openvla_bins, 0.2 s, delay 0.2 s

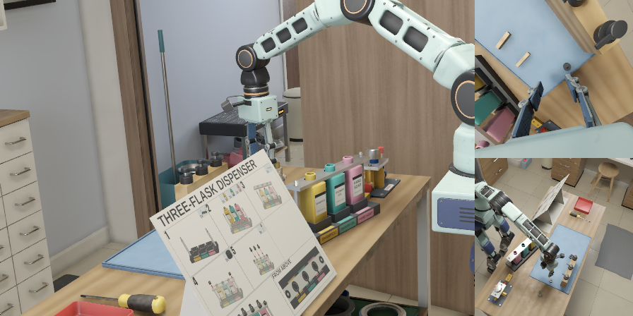R 65 17 2033, 9 96 27, -57 -17 81, 56. Base. Camera 694, -8 -96 -27

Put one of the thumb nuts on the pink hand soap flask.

121 136 139 124 85 116 104 128 128 128
